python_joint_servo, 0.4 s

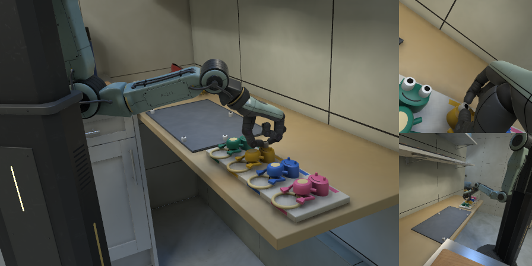R joints 79 -1 103 13 -63 -21, 229 -482 53, 2 -8 -100, 49 -87 8, 3, tips 23 40 128, 25 70 130, 8 54 76, -14 52 67. Torso joints 771. Base. Camera -778 -619 493, 89 29 -36, 28 -96 -8
arm.servo_j([1.387, -0.014, 1.799, 0.224, -1.096, -0.372])
arm.gripper.move(0.003)
arm.move_thumb(0.023, 0.040, 0.128)
arm.move_index(0.025, 0.070, 0.130)
arm.move_middle(0.008, 0.054, 0.076)
arm.move_ring(-0.014, 0.052, 0.067)
torso.move(0.771)
base.move(0.000, 0.000, 0.000)

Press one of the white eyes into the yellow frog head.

arm.servo_j([1.387, -0.014, 1.806, 0.223, -1.102, -0.371])
arm.gripper.move(0.000)
arm.move_thumb(0.024, 0.048, 0.125)
arm.move_index(0.026, 0.061, 0.125)
arm.move_middle(0.008, 0.054, 0.075)
